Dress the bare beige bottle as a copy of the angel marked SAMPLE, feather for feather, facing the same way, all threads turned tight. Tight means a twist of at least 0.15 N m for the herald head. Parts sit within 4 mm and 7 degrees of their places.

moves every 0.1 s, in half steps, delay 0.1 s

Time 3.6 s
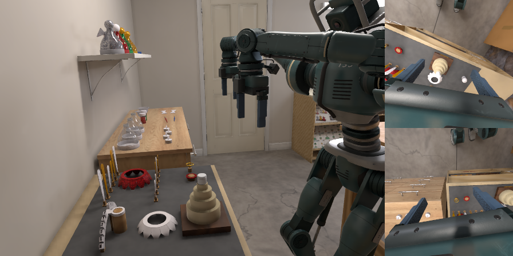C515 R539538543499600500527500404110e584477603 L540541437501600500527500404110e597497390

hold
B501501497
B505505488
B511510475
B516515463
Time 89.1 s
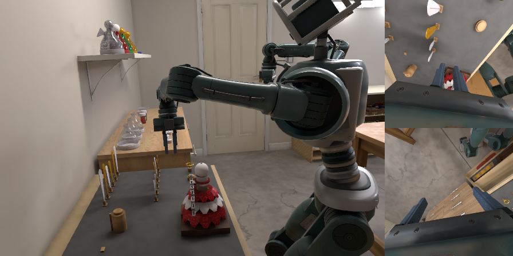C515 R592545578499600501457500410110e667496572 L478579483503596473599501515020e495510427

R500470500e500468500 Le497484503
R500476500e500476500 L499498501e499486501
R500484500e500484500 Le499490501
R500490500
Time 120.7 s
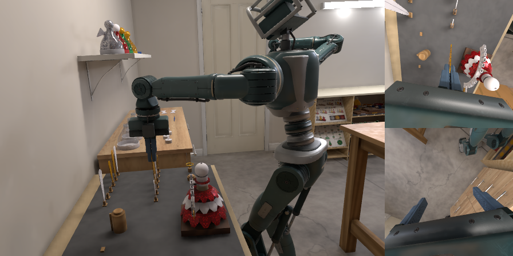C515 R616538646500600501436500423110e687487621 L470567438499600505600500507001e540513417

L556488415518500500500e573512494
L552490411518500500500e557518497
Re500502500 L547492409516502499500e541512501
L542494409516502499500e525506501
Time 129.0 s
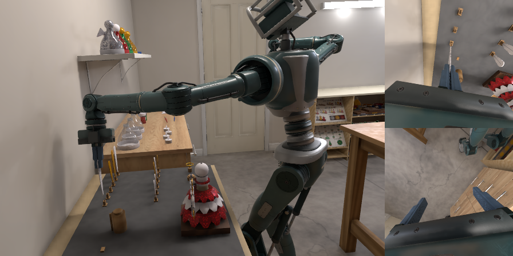C515 R616538646500600501436500423110e687487621 L418579462502597474600500509001e489524453

L577460436516502499500
L583468434517502501500
L584474435517502501500e591466418
L586476434517502501500e597474429
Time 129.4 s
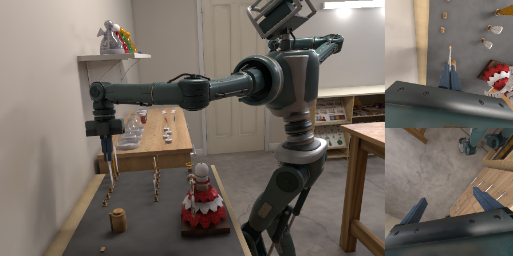C515 R616538646500600501436500423110e687487621 L433570451501599484600500508001e503517435

L586478434518502500500
L581480438516500499500
L552490462510500499500
L518496487
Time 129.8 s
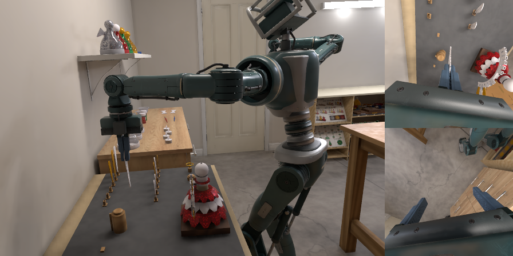C515 R616538646499600501436500423110e687488621 L450565437500600496600500507001e524511422

hold
hold
hold
R500494500 L500502500
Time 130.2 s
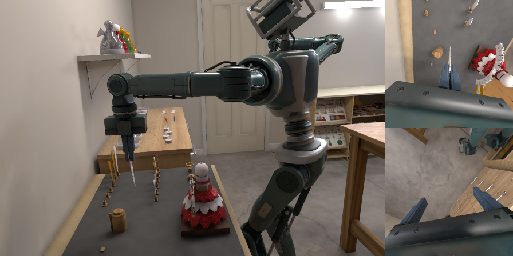C515 R616538646500600501436500423110e687488621 L452565435500600498600500507001e526511421

R500486500e500486500 Le500488500
R500476500e500474500 L500502500e500476500
R500470500e500466500 Le499468501
R500468500e500464500 Le499466501
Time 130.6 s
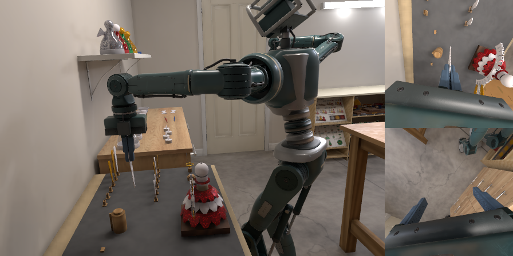C515 R616535646499600501436500423110e687485621 L452565435500600498600500507001e526508421

R500466500e500464500 Le497466500
R500468500e500466500 L500500500e496468501
R500474500e500472500 Le496474501
R500482500e500482500 L500498500
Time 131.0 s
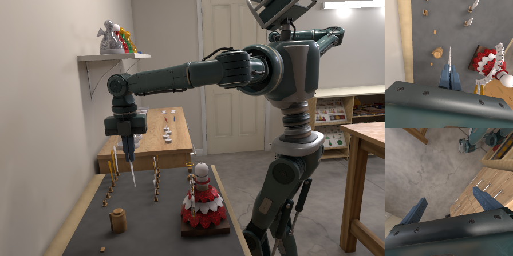C515 R616528646499600501436500423110e687477621 L452565435501600498600500507001e525501421

hold
hold
hold
R500498500
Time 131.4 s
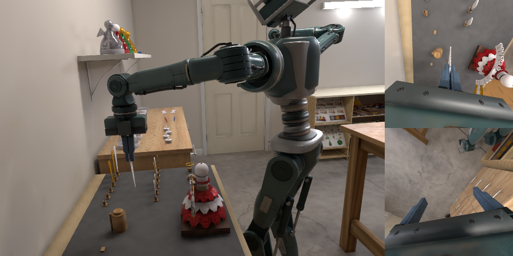C515 R616526646500600501436500423110e687475621 L453565435500600498600500507001e525499421

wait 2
L500500497 B501499500
L500500494 B502498500
L500500492 B503497500
L501500489 B504496500
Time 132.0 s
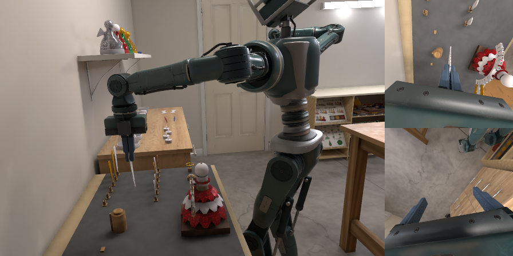C515 R616525646499600501436500423110e687475621 L452565435500600498600500507001e525499422

L502500485 B505494500
L501500480 B506493500
L501500477 B508492500
L503500473 B509491500
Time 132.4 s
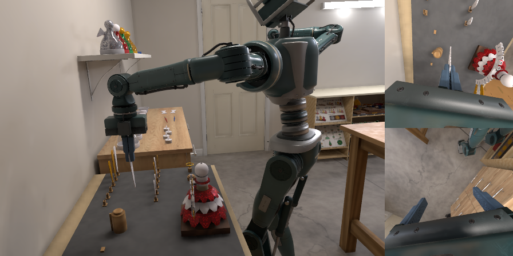C515 R616525649499600501436500423110e687475624 L453565435500600498600500507001e526499424

L503500473 B509490499
L504500472 B510490499
L504500469 B511489500
L502500466 B511488500
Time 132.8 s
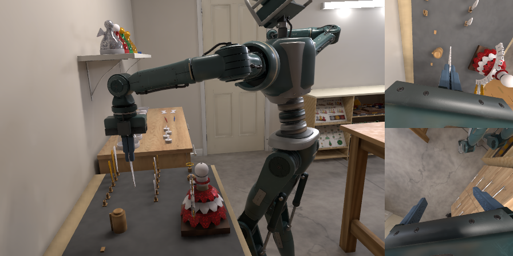C515 R616525655499600501436500423110e687475630 L453565435500600498600500507001e527499430

L502500466 B511488500
L505498466 B511488500
L503500468 B511488500
L502500469 B511488499
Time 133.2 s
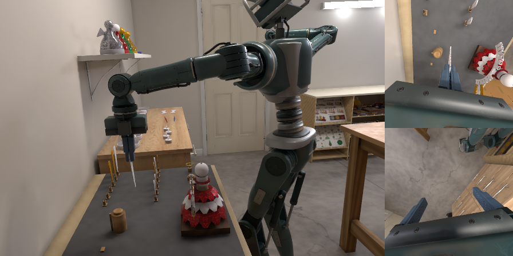C515 R615525662499600501436500423110e686475637 L453565435500600498600500507001e527498436

L503500468 B511489499
L503500468 B511489500
L502500469 B510490500
L501500475 B509490500
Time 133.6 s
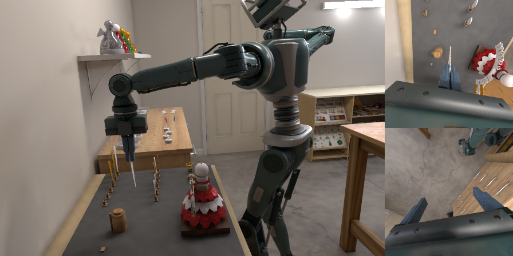C515 R615525669499600501436500423110e686475644 L453565435500600498600500507001e527498443

L503500476 B508491500
L503500479 B507492500
L501500483 B506494500
L501502486 B505495500
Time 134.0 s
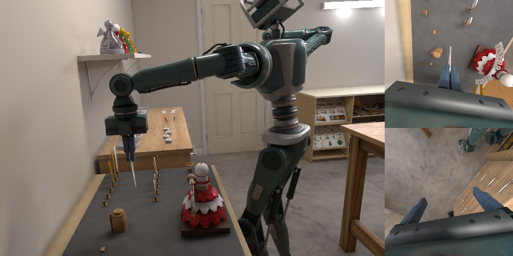C515 R615525674499600501436500423110e686475649 L453565435500600498600500507001e526498448

L499502487 B504496500
L500500492 B503497499
hold
hold
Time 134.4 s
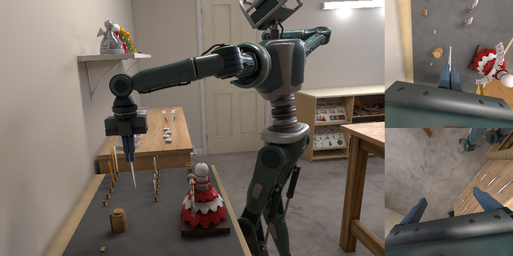C515 R615525676499600501436500423110e686475651 L453565435500600498600500506001e525499451

hold
L536492471506500500500
L570484443514502501500
L589478428517502501500
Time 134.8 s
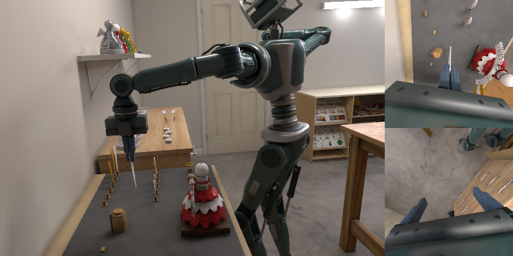C515 R614525677500600501436500423110e686475651 L455564434500600500600500506001e527498451

L587480430517502501500e557506486
L586482431517500501500
L587486432517500501500
L590486433516502499500
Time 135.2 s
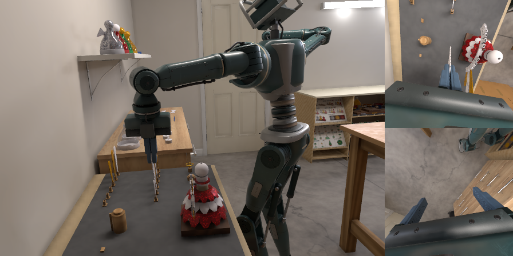C515 R615525677500600501436500423110e686475651 L473560419499599512600500505001e540499447

L589490434516502499500
L582500445514500501500
L572510457513500499500
L544510477507502499500
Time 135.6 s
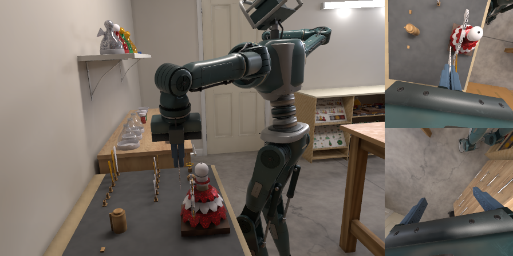C515 R615525677499600501436500423110e686475651 L492558405498597524600500505001e544500447

hold
L500500500500500500500
hold
hold
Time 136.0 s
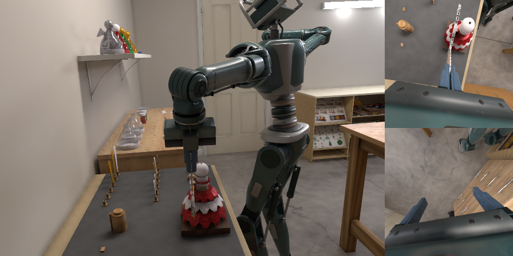C515 R615525677499600501436500423110e686475651 L497559402499596527600500504001e544502447

hold
L500504503
L500506506
L500508506500500497500
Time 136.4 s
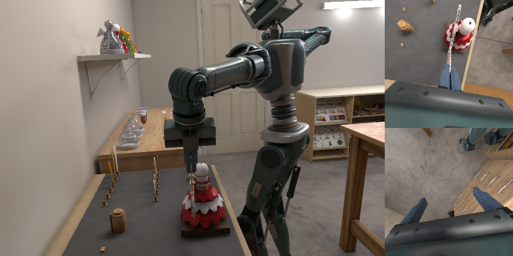C515 R615525677500600501436500423110e686475651 L497560403499596527600500504001e544502447

L498508507
L498508507
L501508507
L501510507
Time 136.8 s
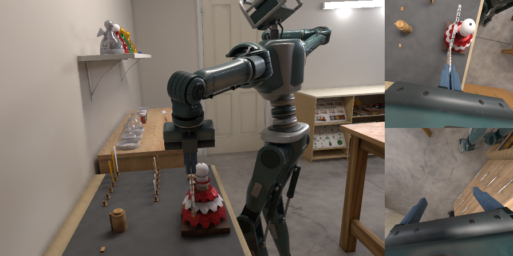C515 R615525677500600501436500423110e686475651 L497561404500596527600499504001e545502446

L500510506
L498510504500498500500
L500510503
L501510504
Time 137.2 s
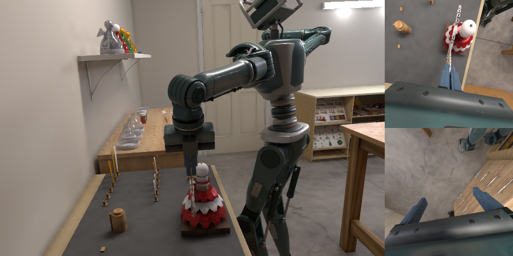C515 R615525677500600501436500423110e686475651 L497563405500596528600499505001e547503446

L500510506
hold
L500500500
hold
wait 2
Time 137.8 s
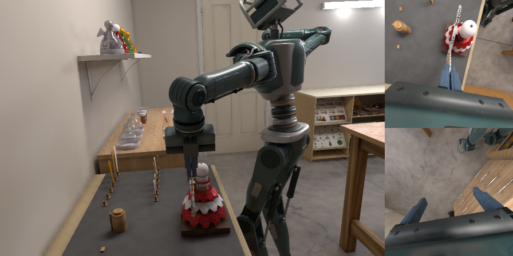C515 R615525677499600501436500423110e686475651 L497564406500596528600499505001e548503446

hold
hold
L499502499500500500513
hold
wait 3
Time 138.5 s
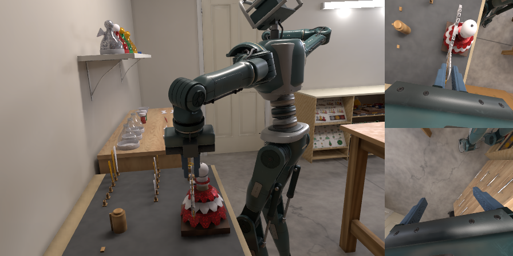C515 R615525676500600501436500423110e686475651 L497565406500596528600499505014e548503446

hold
L500476494
L498454491500500500506
L486446515494500500500
L473454548489500499500
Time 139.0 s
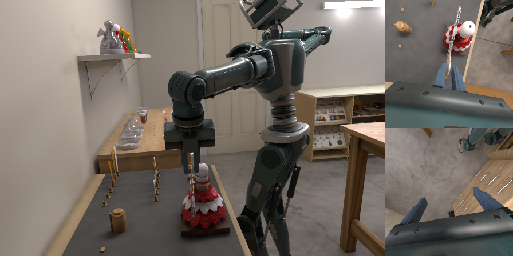C515 R615525676499600501436500423110e686475651 L497560405499596528600499505018e547501446

L465476575489500499500
L463500587489498499500
L460518593489498499500
L461524591487498501500e514496501
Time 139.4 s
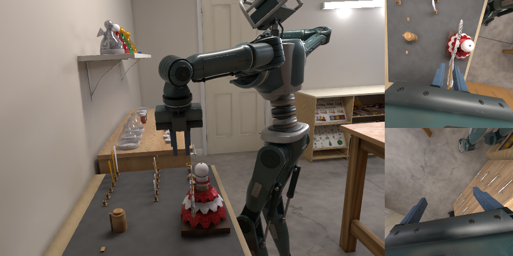C515 R615525677500600501436500423110e686475651 L490555419500598519600499505020e554494447

L462526593487500501500e503498500
L464528592490500501500
L464530592489498499500
L463532590489498499500
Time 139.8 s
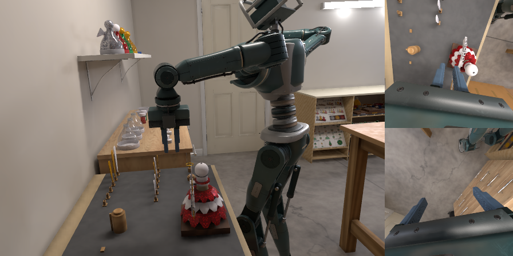C515 R615525677500600501436500423110e686475651 L482560438500600510600499506020e555492447

L463534590489500499500
L464536589489500499500e449502503
L464536589489498499500e440506505
L464536589487498501500e434508508
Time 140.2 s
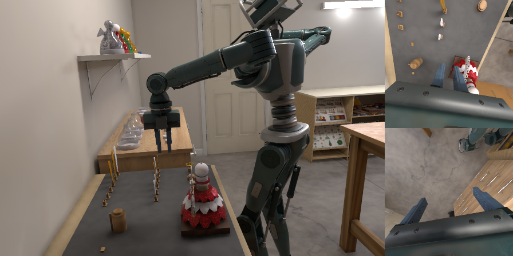C515 R615525677500600501436500423110e686475651 L475567457501600501600499507020e546491448

L467538586487498501500e426512513
L466542585489498499500e421518517
L466544585489498499500
L467546583489500499500
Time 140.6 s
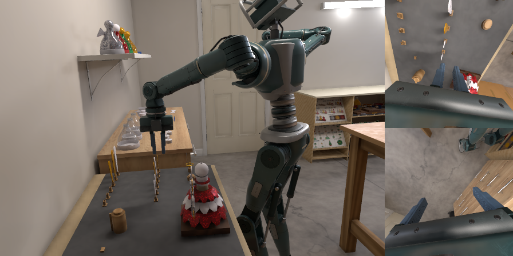C515 R615525677499600501436500423110e686475651 L467576476501600491600499508020e530493450

L470550575489500499500
L474548561490498501500
L485532535
L495512512499500501500
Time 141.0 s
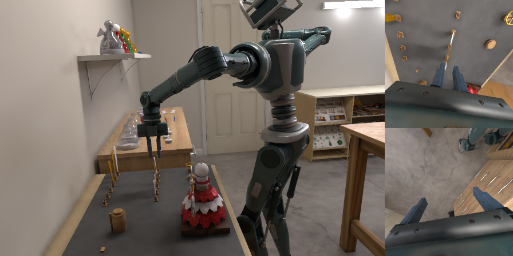C515 R615525677500600501436500423110e686475651 L461586491502598483600500509020e512500457

hold
hold
L500514497
L502532493
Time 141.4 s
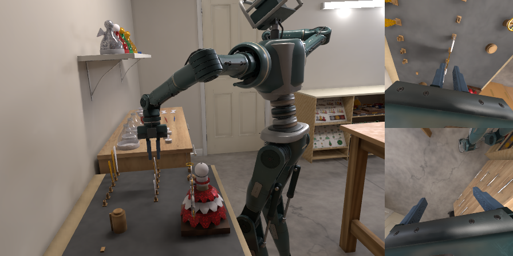C515 R615525676499600501436500423110e686475651 L460588493501598482600500509020e511500459

L502540490
L500536492
L502522496
L501508499
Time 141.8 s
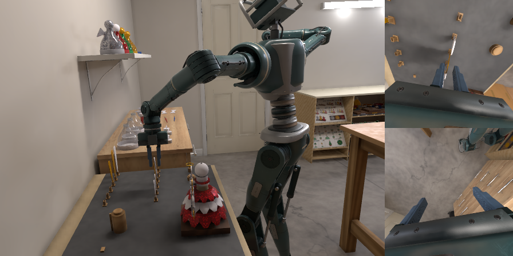C515 R615525676499600501436500423110e686475651 L461595491501598482600500509020e509501460

hold
L499500501500500500480
hold
hold
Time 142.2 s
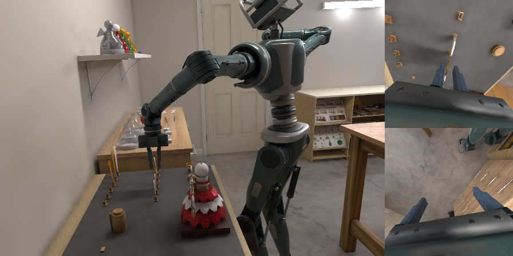C515 R615525677499600501436500423110e686475651 L461596491501598482600500509016e509502460

hold
hold
hold
L500480500
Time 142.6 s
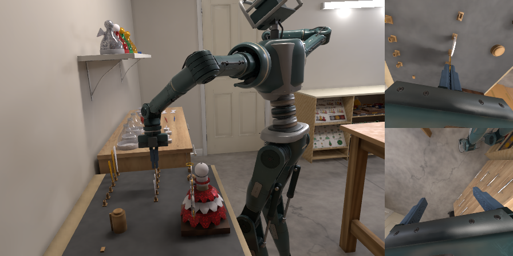C515 R615525677499600501436500423110e686475651 L461596491502598482600500509001e508502460

L500460500
L501442499
L506434495
L526438469504502499500e558480469
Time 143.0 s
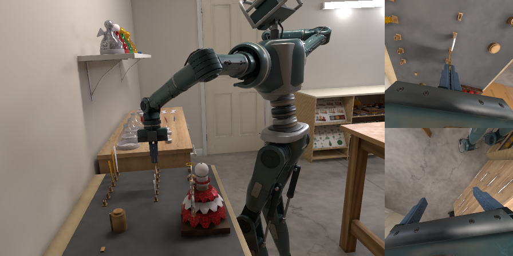C515 R615525677500600501436500423110e686475651 L461589491501598482600500509001e511500458

L548448443510502499500
L561456421514502501500
L560464414513502502500
L554470411511502501500e606478477
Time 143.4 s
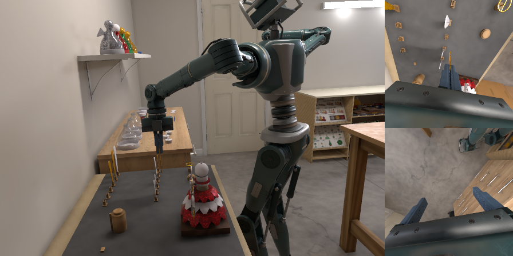C515 R615525676500600501436500423110e686475651 L469577481501599488600500508001e528493451

L550472409513500499500
L546472405513500499500
L544472402513502499500
L537474400513502499500e561504499
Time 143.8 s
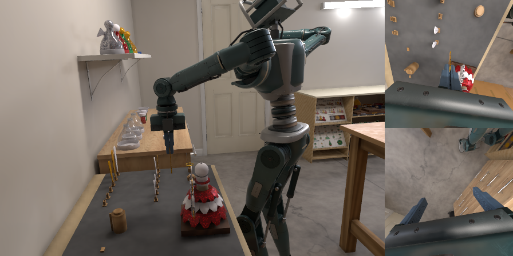C515 R615525676500600501436500423110e686475651 L480570461500600498600500507001e549489448

L532476398511502501500e547516498
L528476397511502501500
L527476395513502499500
L523478396513502499500
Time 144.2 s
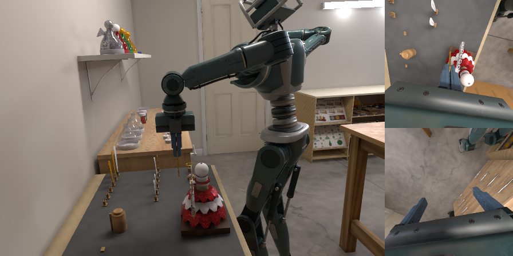C515 R615525676499600501436500423110e686475651 L487565440500600507600500506001e559491448

L523482396513502502500
L532490410511502501500
L542496427508502500500
L531500459506502500500
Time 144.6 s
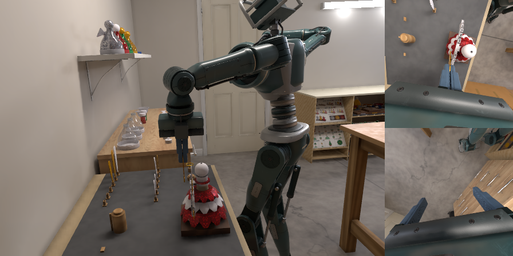C515 R615525676499600501436500423110e686475651 L493561419499598517600500505001e557495447

L512500486
hold
hold
L500502500
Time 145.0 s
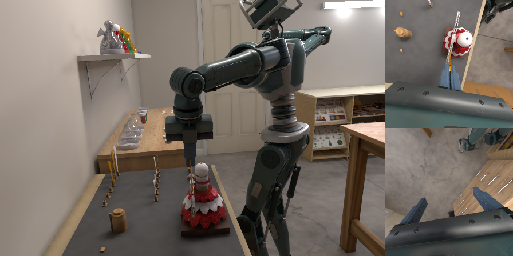C515 R615525677499600501436500423110e686475651 L497561414499598520600500504001e557496447

L500506500
L500510503
L498512504
L498512504
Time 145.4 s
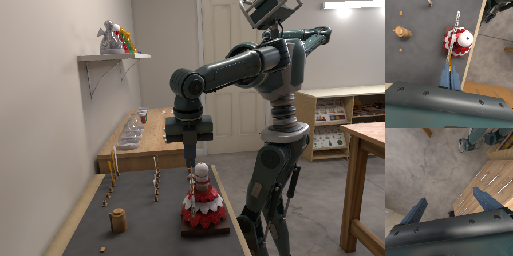C515 R615525677499600501436500423110e686475651 L497562414499598520600500504001e557496447

L500510506
L500512506
L500512503500498500500
L500510503
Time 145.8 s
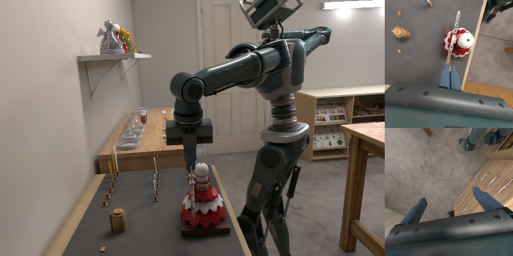C515 R615525677499600501436500423110e686475651 L497564415499598520600500504001e558497447

L500510503
L500508503
hold
L500502500
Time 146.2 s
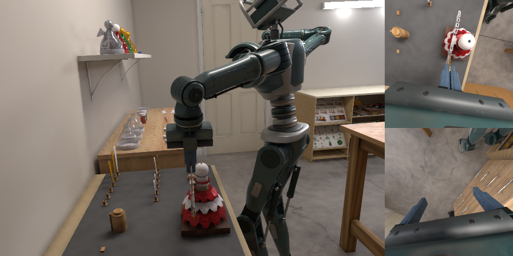C515 R615525677499600501436500423110e686475651 L497566416499598520600500505001e558498447

hold
hold
L500502500500500500513
hold
hold
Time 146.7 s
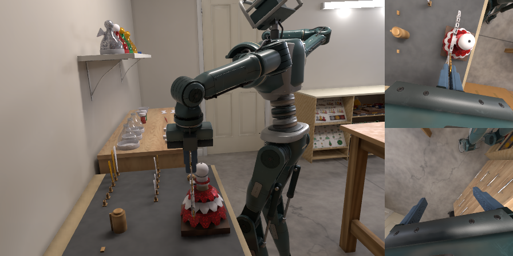C515 R615525677499600501436500423110e686475651 L497566416499598520600500505009e558498447

hold
hold
hold
hold
L499476496e500498500
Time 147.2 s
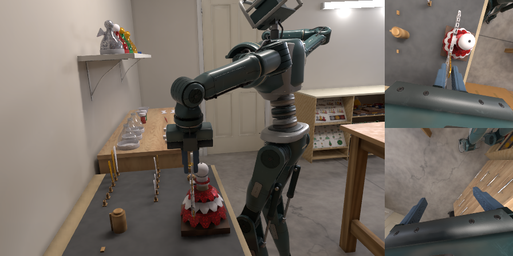C515 R615525676499600501436500423110e686475651 L497566416499598520600500505014e558498447

L496454496500500500506
L479456524494500500500
L460474560492500500500
L447496582489498499500
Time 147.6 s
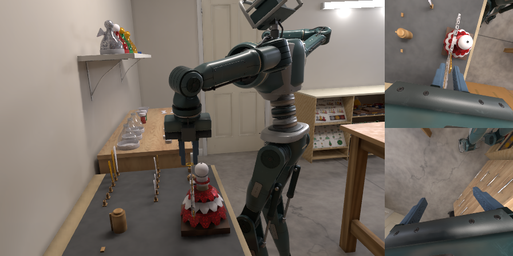C515 R615525676499600501436500423110e686475651 L495560417499598519600500505020e558495447

L444516585489498499500
L446530583489498499500e473494500
L447538582489498499500e463504498
L449546581489498499500
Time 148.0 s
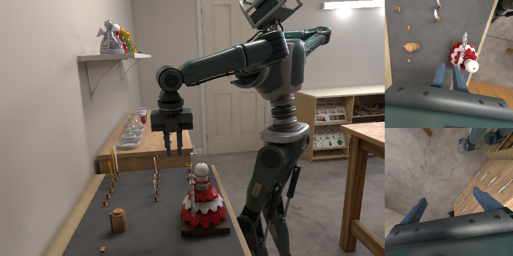C515 R615525677500600501436500423110e686475651 L484562434500599510600500506020e555491447

L450552579489498499500
L453556577489498499500
L454560574489498499500
L457566568489498499500
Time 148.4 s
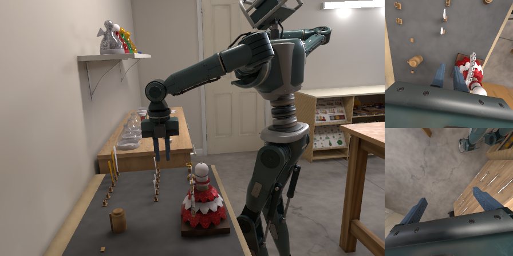C515 R615525677500600501436500423110e686475651 L473573451501600501600499507020e544492448

L460572563489498499500e424526514
L465574553490498501500
L471568542490498501500
L485542525493500501500
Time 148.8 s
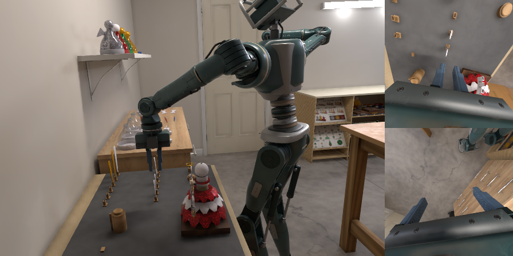C515 R615525677499600501436500423110e686475651 L465588464501600493600499509020e527496451

L495516510
hold
hold
L500516497
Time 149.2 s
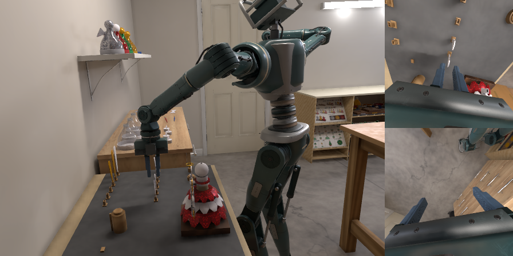C515 R615525677499600501436500423110e686475651 L463593467501599489600500509020e522498453

L499532496
L500540494
L500538497
L500524497
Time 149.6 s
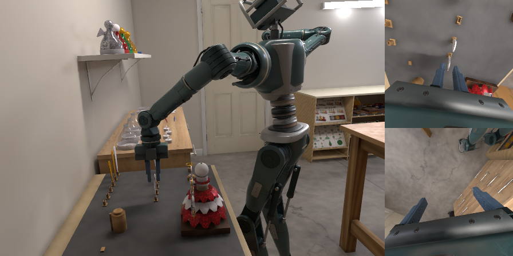C515 R615525676499600501436500423110e686475651 L463599467501599490600500509020e519499454

hold
hold
L501498499500500500480
hold
